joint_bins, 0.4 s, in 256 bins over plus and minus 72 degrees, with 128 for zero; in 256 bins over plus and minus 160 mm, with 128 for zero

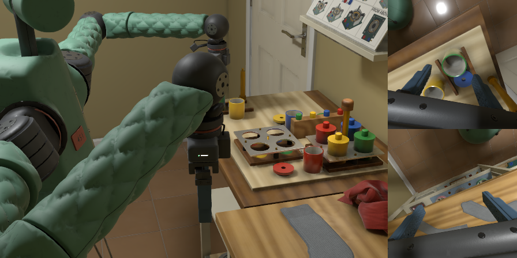R joints 115 86 -85 135 -67 109 -126, 447 -423 1125, 0 0 -100, 0 100 0, 110. L joints 79 96 -74 122 94 -93 -2, 522 592 957, 0 -1 -100, 48 88 -1, 77. Torso joints 574. Base. Camera 437 -1180 1603, 0 91 -42, 100 -1 -4

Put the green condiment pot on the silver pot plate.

128 128 128 128 128 128 128 255 128 129 128 128 128 129 127 179 128 128 128 128
